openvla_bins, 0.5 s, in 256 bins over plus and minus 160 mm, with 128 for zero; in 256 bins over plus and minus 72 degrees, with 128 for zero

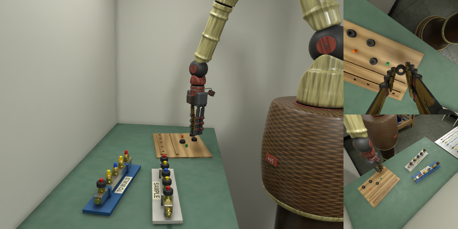R 108 69 1325, -3 97 25, 53 23 -82, 27. Base. Camera 1333, 3 -97 -24

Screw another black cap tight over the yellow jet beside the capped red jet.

74 124 52 129 78 115 42 128 128 128
